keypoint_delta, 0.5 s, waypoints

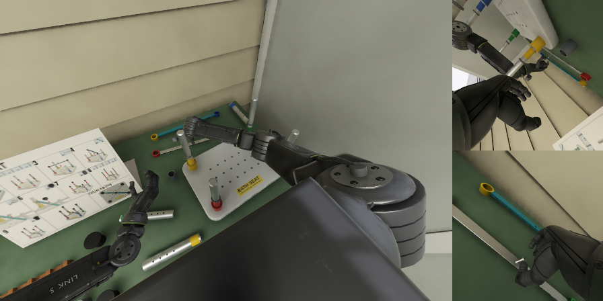R -178 606 490, 0 100 1, -38 0 93, 19, tips 14 17 90, 14 61 91, 5 36 63, -8 34 56, -18 33 50. L -286 475 208, -60 -4 80, -80 -2 -60, 42, tips 13 -12 104, 18 -67 105, 4 -67 105, -10 -67 102, -23 -68 92. Base. Camera 649, 0 82 57, 100 0 0

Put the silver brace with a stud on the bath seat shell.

R503548499500501496498501504t500500500i499500500m501500500r500500500l500500499 L500500500497500498504500503t500500500i500500500m500500500r500500500l500500500 B500500500
